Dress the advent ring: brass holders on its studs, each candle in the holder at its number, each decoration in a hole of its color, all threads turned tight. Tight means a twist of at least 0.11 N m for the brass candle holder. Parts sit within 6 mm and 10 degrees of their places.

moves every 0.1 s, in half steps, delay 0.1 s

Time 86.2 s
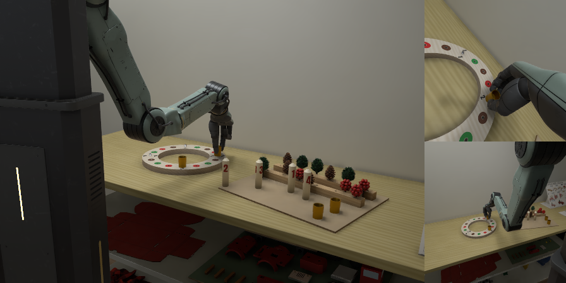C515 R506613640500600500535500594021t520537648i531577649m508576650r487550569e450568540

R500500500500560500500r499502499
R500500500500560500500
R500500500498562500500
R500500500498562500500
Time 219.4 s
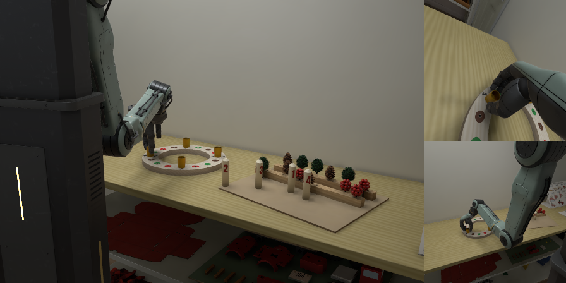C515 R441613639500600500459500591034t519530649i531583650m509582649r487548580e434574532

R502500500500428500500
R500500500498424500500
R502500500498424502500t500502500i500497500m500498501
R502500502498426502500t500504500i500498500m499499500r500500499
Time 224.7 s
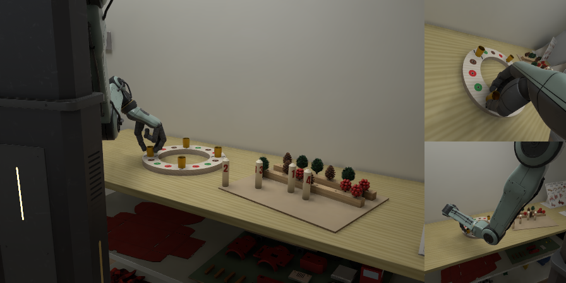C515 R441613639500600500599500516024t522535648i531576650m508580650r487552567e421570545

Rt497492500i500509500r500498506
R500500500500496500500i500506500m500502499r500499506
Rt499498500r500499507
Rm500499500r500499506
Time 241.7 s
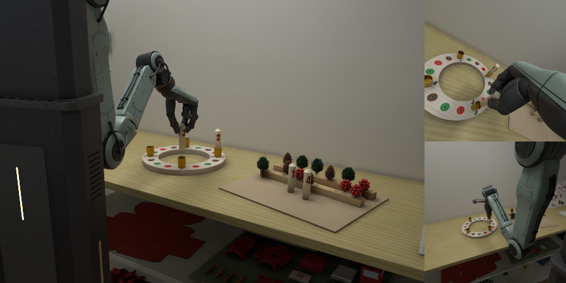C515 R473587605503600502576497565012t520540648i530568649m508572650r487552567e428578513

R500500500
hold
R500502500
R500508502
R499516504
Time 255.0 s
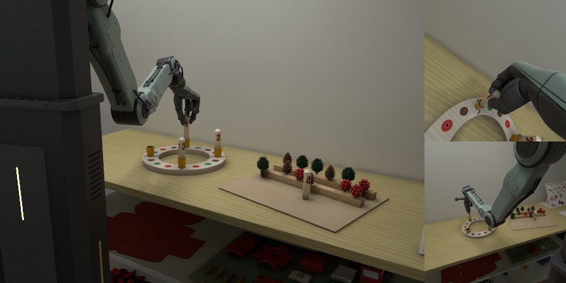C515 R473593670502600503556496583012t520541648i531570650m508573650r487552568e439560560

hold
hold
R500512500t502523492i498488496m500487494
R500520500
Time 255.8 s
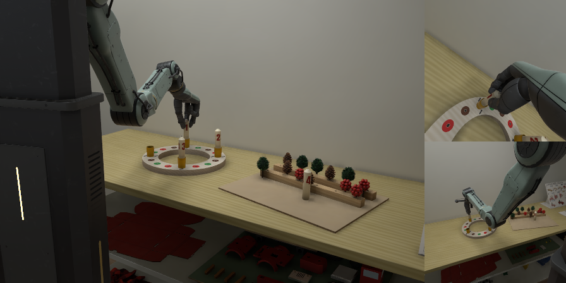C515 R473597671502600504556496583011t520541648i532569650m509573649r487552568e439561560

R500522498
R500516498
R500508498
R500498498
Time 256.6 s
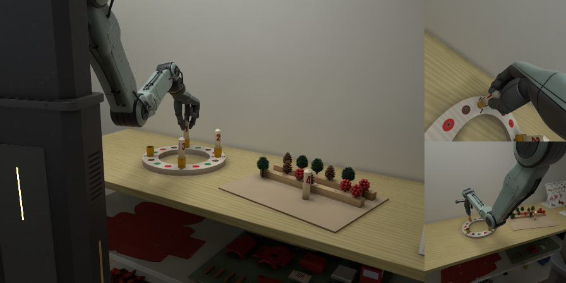C515 R473598670502600503556496583011t519541648i532569650m509573649r487552568e439561559

Rt502518494i497491497m499490496
R500500500t501506498i499497499m500497499
Rt500499500i501500500m500501500
Ri501501500
Ri500501500m500501500
Rt500499500i499501500
Rt500497500i499503500m500503500
Rt500494500i500509500m500506500r500499503
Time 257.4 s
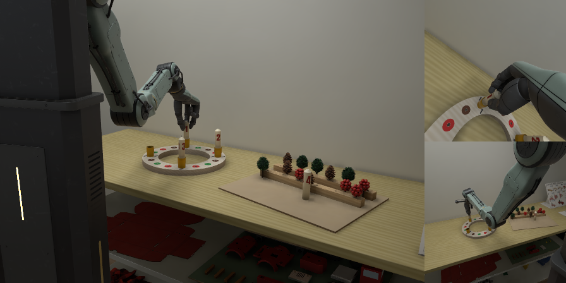C515 R473598670502600503556496583018t519538648i532572650m509576650r487552568e439561559

Ri499510499m500506499r500499506
Rt500497500i499506500m500502500r500499506
R500488500i499501500m500499500r500499506
R500468500r500498505
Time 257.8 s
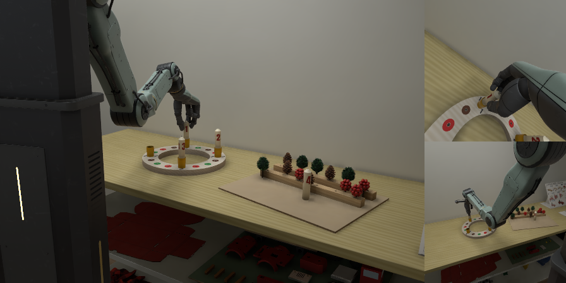C515 R473597670502600503556496583029t519533648i531581650m509580650r487550575e439561560

R505452495t500498500i500501500m500501500r500498505
R511448486500502500500
R526458468500506502500t500498500
R542472444500510502500
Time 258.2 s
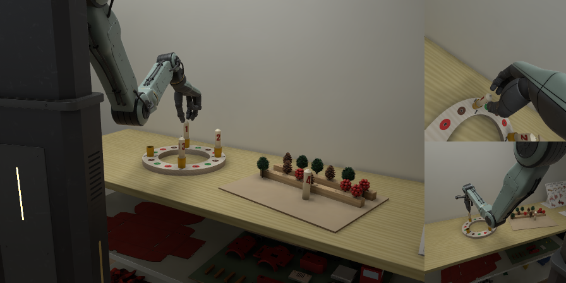C515 R476587667502600504557496582031t519531648i531581650m509581650r487548580e440561560

R557486427498512500500
R563496416498514500500
R566500412498516500500
R568502410498518500500
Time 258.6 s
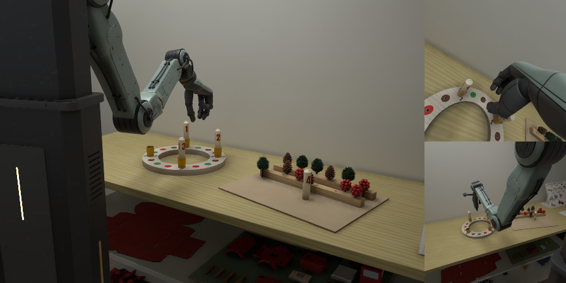C515 R490585650502600503566496575032t519531648i531582650m509581650r487548580e443566550

R568502410498518500500
R568502412500518500500
R568502412498520500500
R568502410498520500500
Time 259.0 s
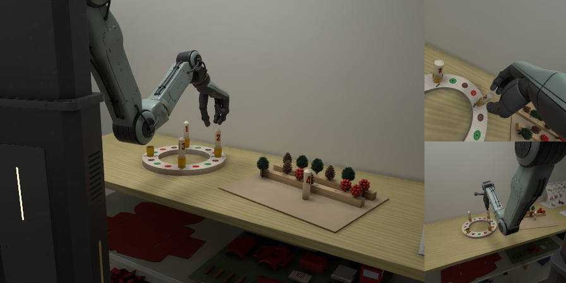C515 R505585630502600503576496565032t519531648i531582650m509581650r487548580e446570540

R568502410498520500500
R568502410498520500500
R568500414498520500500
R566502412498522500500
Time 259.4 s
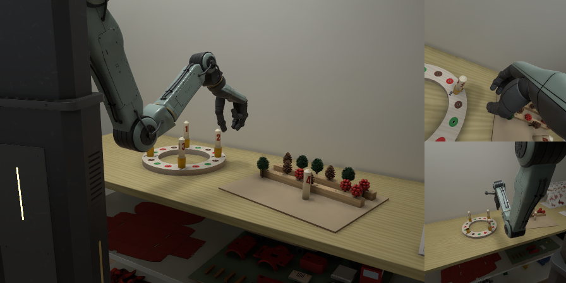C515 R520586611502600502585497553032t519531648i531582650m509581650r487548580e448572532

R566502412498522498500
R566500412498522498500
R568500412500522500500
R568502412500522500500
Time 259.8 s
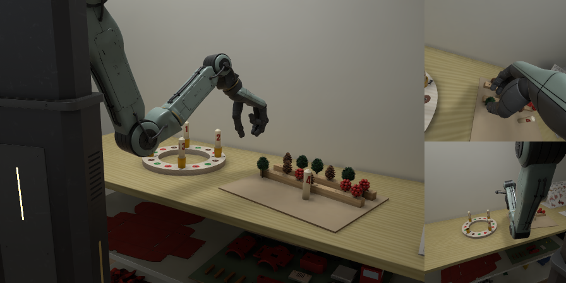C515 R535586591503600502592497538032t519531648i531582650m509581650r487548580e451573526

R568502412498522500500
R566502412498522500500
R566500412498522500500
R568500412498522498500
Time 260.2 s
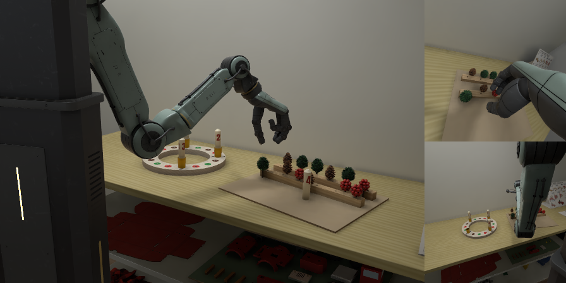C515 R550586572502600501597497523032t519531648i531582650m509581650r487548580e456572522

R568502414498520498500
R566506414498520500500
R561516419498520500500
R553528430500516498500
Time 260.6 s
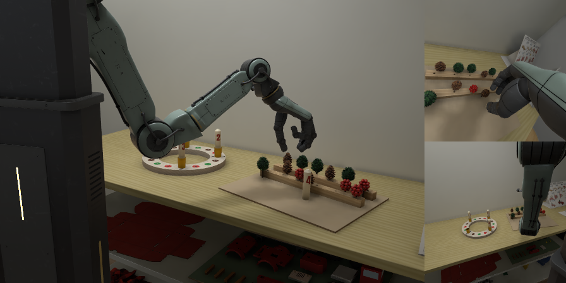C515 R565588553502600500600498507032t519531648i531582650m509581650r487548580e462570518

R539536450500510498500
R519542475498506498500
R505534493
hold
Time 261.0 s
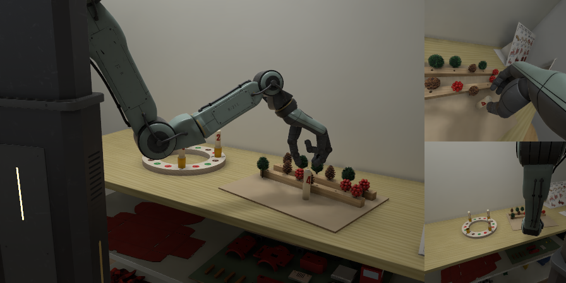C515 R570596546503600500600497502032t519531648i531582650m509581650r487548580e462571516

R500502502
hold
hold
R500510502
R500522502
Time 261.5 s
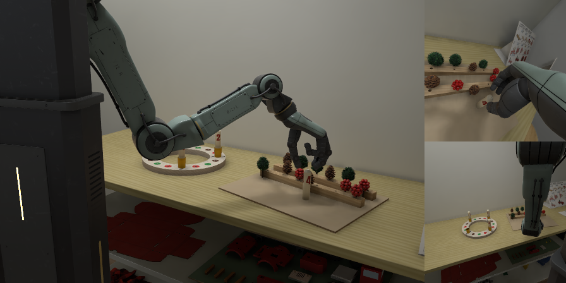C515 R570597546504600500600496502032t519531648i531582650m509581650r487548580e462571516

R500528500
R500530500
R500526500
R500520500t500502500i500498500m500498500
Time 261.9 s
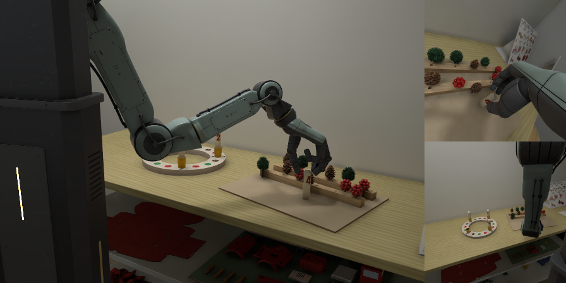C515 R571603546503600500600497502032t519531648i531582650m509581650r487548580e460572515

R500512500t500505500i500495500m500495500
R500508500i500495500
Rt500504500i500495500m500495500
Rt500504500i500495500m500495500
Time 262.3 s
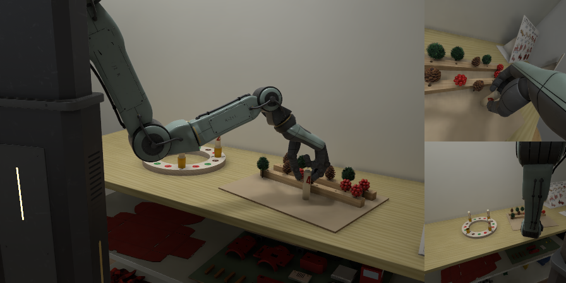C515 R571605546503600500600497502023t519535648i531577650m509577650r487548580e460572515

R500500500i500495500m500495500
Rt500504500i500495500m500495500
Rt500499500i500494500m499500500
Rt500501500i500499500m500499500
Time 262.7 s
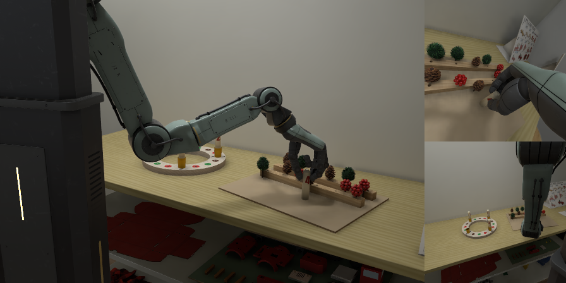C515 R571605546504600500600496502016t519537649i531571650m509572650r487548580e460572515

R500502500t501509497i499497498m500496498r500500498
Rt502516495i499495497m500493497r500500496
Ri499494498m499493497
Rr500500496
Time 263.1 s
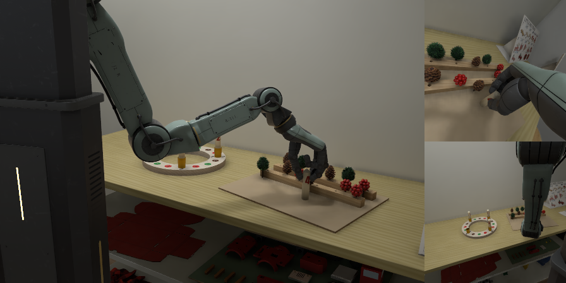C515 R571606546504600500600496502013t520539648i531571650m508572650r487548577e460572515

R498496500t501513497r500500497
R498482500t501512497i499493498m500493497r500500497
R498464502r500501497
R490444508500498500500
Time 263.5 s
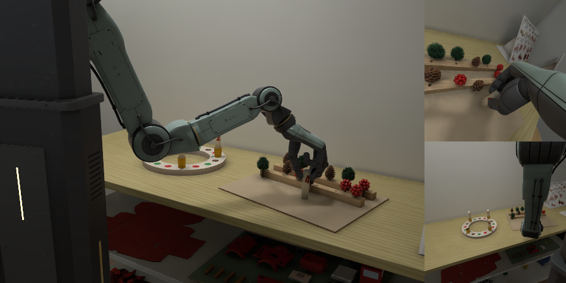C515 R570603546504600500600496502013t520539648i531570650m508572650r487548573e460572515

R479430517500496500500r500501497
R458428531500494502500t501514496m500492497r500501497
R437436546500490502500t501516495i498492497m499491496
R423450556500486502500t501518495i498491497m499490496r500501498
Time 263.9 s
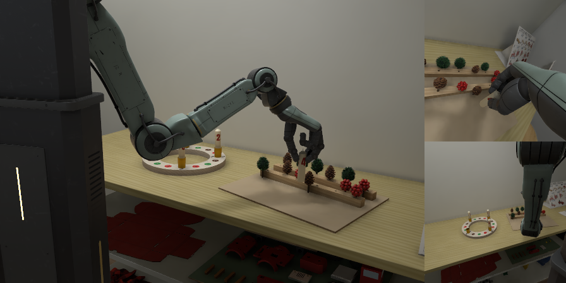C515 R564588551504600500600496506013t520539648i531570650m508572650r487550569e459572517

R416464561500484502500t502518494r500502499
R414474562500484502500
R412482562500482502500t502518494
R412484564500480502500
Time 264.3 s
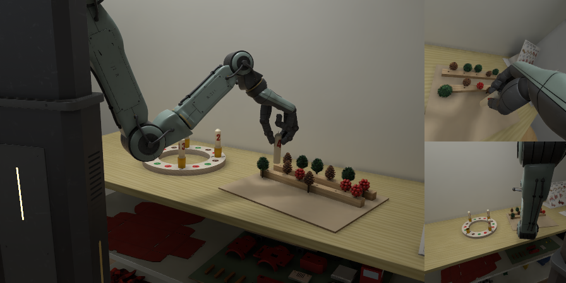C515 R545581564504600500598496517012t520540648i531570650m508572650r487552568e452574519

R409486566502480502500
R409486566502480502500
R410488564500478502500
R412486564500476502500
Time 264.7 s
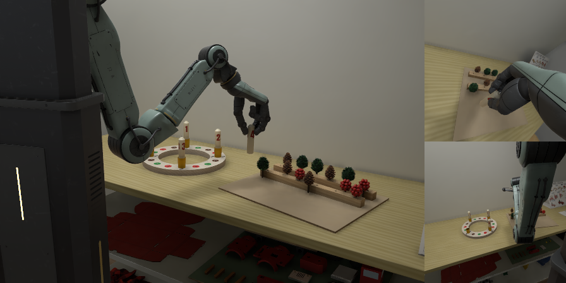C515 R526578578504600501595496532012t520540648i531570650m508572650r487552568e444575520

R412488564500476502500
R411488566502476502500
R411486566502476502500
R412486564502476502500
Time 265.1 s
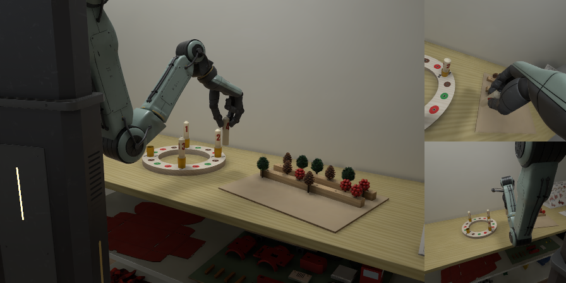C515 R506575592503600502588496548012t520540648i531570650m508572650r487552568e440576523

R412486564500476502500
R411486566500476502500
R411486566502476500500
R412488564502476500500
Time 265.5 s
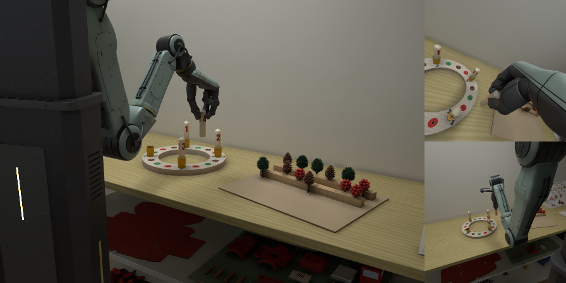C515 R487571605503600502578496563012t520540648i531570650m508572650r487552568e436575527

R410486564500476502500
R409488566500476502500
R411492566502476502500
R411498566502478502500
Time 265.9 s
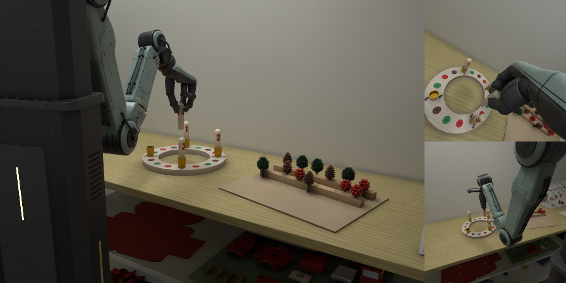C515 R467569619503600502565496576012t520540648i531570650m508572650r487552568e433573535

R414506564502480502500
R416522561502480502500
R424538554500482500500
R442556541502486500500t501517494i498490496m500490495
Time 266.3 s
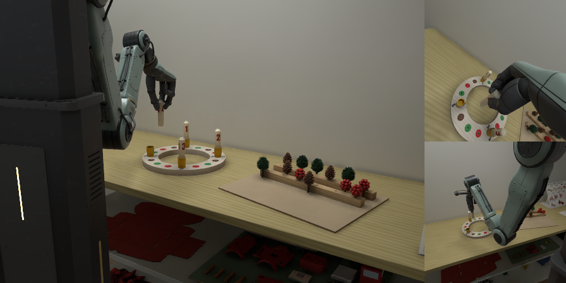C515 R448572633502600502553497585012t520540648i531570650m508572650r487552568e428572539

R463566528502492502500
R483562513502496502500
R495548505
R500528500
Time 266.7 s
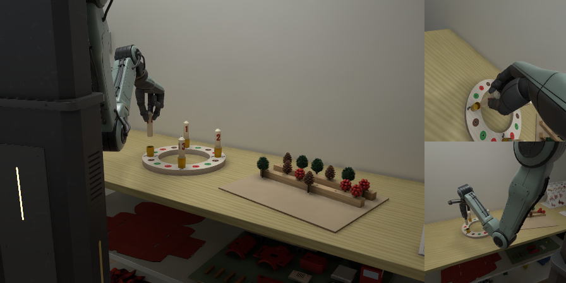C515 R441584638502600503548497588012t519539648i531569649m508571649r487552568e426574534

Rt501512496i498495498m500493497r500500499
hold
hold
R500510500
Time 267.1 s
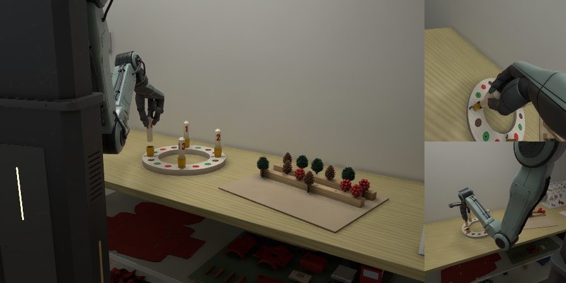C515 R441587638501600503548497588013t519539648i531570649m508571649r487552567e426574533

R500518502
R500520502
R500518500
R500516498
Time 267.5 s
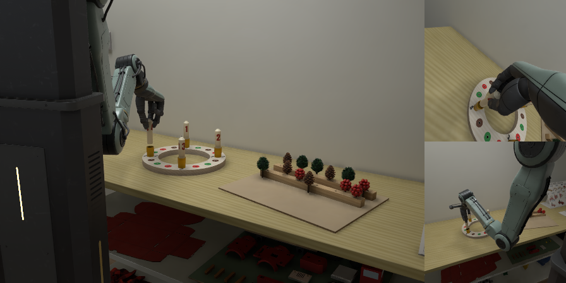C515 R441590638501600503548497588013t519539648i531570649m508571649r487552567e426575532

R500512500
R500510500
R500510500
R500506500
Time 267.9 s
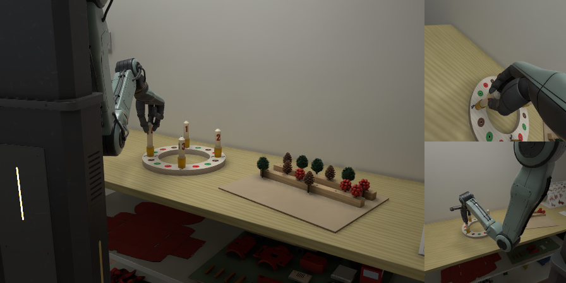C515 R441593638501600503548496588013t519539648i531570649m508571649r487552567e426575530

Rt501514496i499494498
Rt502516496i499493498m499492497
Rt502518495i498492497m499491496
R500504500t502521493i498490496m499489495
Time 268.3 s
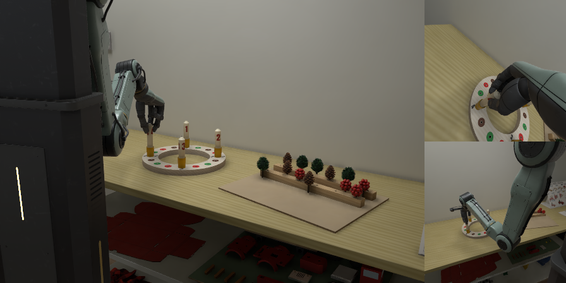C515 R441593638501600503548496588012t519540648i531570650m508571650r487552567e426575530

R500512500t502522493i498489496m500488495
R500520500t503523492
R500524500
R500526498
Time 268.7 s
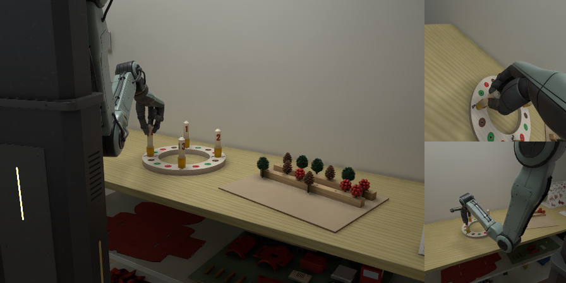C515 R441595638501600504548496588012t519540648i531569649m508571649r487552567e426575529

R500528500i497489496
R500528500
R500522498
hold
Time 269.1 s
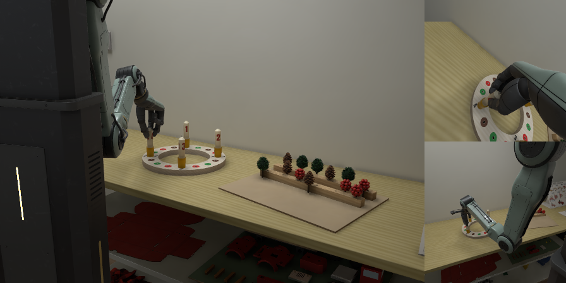C515 R441598638502600504548496588012t520540648i530570649m508571649r487552567e426576528

R500506500
R500498500
R500498500
R500498498t502520493i498490496m499489495
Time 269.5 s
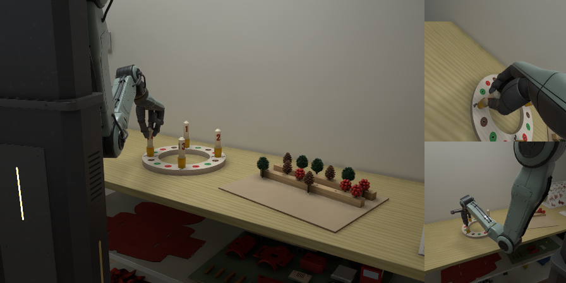C515 R441598638501600503548496588012t520540648i530570649m508571650r487552567e426576529

Rt501515495i499492497m500491496
Rm500491496
Rt501512497i499494498m500493497
Rt500504499i499498499m499498499
R500500500t499500500i499500500m499500500
Rt500500499i499501500m500501500
Rt500500499i500501500
